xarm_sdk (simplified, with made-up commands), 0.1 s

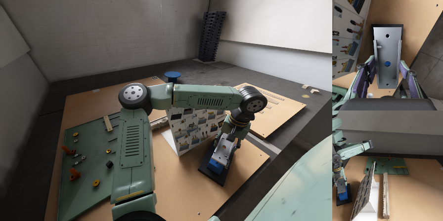R 353 -432 134, 0 -1 -100, -93 -37 1, 58. Base. Camera 230 -45 576, 67 -41 -62, -52 -86 0
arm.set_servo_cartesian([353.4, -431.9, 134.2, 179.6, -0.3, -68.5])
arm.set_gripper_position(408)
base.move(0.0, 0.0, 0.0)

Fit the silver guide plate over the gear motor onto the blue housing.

arm.set_servo_cartesian([353.5, -432.0, 131.7, 179.6, -0.3, -68.4])
arm.set_gripper_position(321)
